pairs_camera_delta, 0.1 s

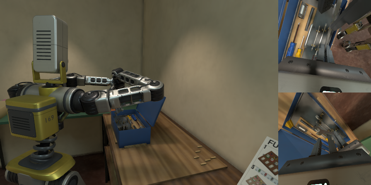R -114 73 1043, 6 89 45, -96 -7 26, 22. L -148 131 1112, 15 98 -13, -91 8 -40, 4. Base. Camera 549, 2 -98 -22

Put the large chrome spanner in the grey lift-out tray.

R: position x=+3 y=-8 z=+4 rotation rx=+0.1 ry=+0.7 rz=+0.6 | L: position x=-1 y=+44 z=+1 rotation rx=+6.4 ry=+6.4 rz=+4.5 grip=-4 | base forward=+0 left=+0 turn_left=+0.0
